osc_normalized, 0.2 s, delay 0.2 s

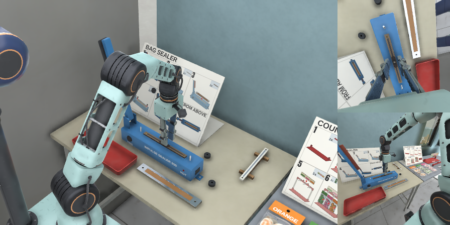R 498 31 112, -2 0 -100, -100 5 2, 27. Base. Camera -425 -657 1143, 63 47 -62, 61 -80 1

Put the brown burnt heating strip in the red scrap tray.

[0.000, 0.000, 0.000, 0.000, 0.000, 0.000, 0.60, 0.000, 0.000, 0.000]
